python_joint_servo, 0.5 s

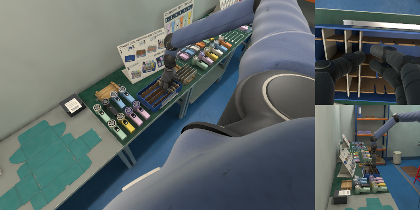R joints 86 69 -121 101 -56 -9 25, 607 -569 884, 0 -1 -100, -10 100 -1, 7, tips 0 -16 176, 15 14 178, -15 15 178. Torso joints 918. Base. Camera 110 -55 1721, 43 -35 -83, -64 -77 0
arm.servo_j([1.494, 1.197, -2.104, 1.761, -0.981, -0.150, 0.434])
arm.gripper.move(0.007)
arm.move_thumb(0.000, -0.016, 0.176)
arm.move_index(0.015, 0.014, 0.178)
arm.move_middle(-0.015, 0.015, 0.178)
torso.move(0.918)
base.move(0.000, 0.000, 0.000)

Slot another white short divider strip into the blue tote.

arm.servo_j([1.526, 1.256, -2.051, 1.721, -1.033, -0.052, 0.509])
